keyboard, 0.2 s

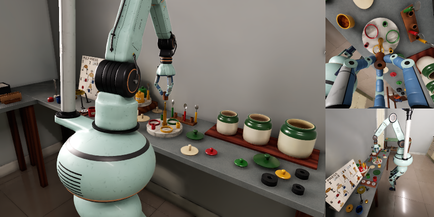R 23 352 1141, 0 100 -9, 99 -2 -14, 22, tips 0 -18 146, 17 9 146, -17 10 146. Base. Camera 1322, 1 36 93, 100 -2 0

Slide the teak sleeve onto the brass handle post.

> a1 f4 w1 x15
